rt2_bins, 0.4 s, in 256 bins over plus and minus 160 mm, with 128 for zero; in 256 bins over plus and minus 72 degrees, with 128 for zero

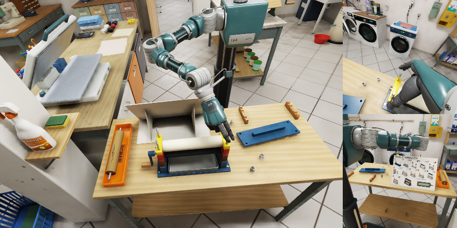R 624 -152 1082, -3 42 -91, 100 7 0, 96, tips 15 -12 123, 23 102 126, 7 106 126, -10 41 66, -21 39 59. Base. Camera 1078 -307 1630, -70 -8 -71, -2 99 -10

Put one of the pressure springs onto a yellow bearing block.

0 117 145 155 125 126 132 51 128 139 129 129 117 129 128 115 127 128 128 128 128 128 128 128 128 128
